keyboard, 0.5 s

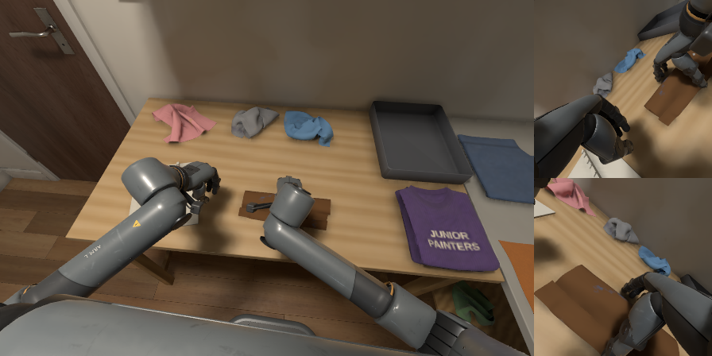R 47 629 349, 0 100 1, 10 -1 100, 96, tips 16 -11 122, 29 103 124, 6 105 125, -18 105 122. L -155 559 339, 0 100 1, -40 1 -92, 14, tips 17 -31 124, 25 -62 124, 6 -62 124, -14 -62 121. Base. Head 8 55. Camera 650, 0 82 57, 100 0 0

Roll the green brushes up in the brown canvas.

R> s4
